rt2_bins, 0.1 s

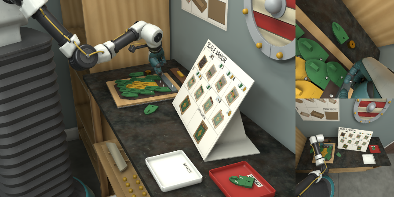R 500 -395 45, 10 -35 -93, 51 82 -25, 4, tips 18 34 106, 18 63 111, 6 43 74, -10 40 66, -22 39 59. Base. Camera -675 -1574 748, 61 66 -44, 72 -69 -4

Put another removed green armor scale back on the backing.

0 128 128 128 128 128 128 248 128 128 128 128 127 127 128 128 128 128 128 128 128 128 128 128 128 128
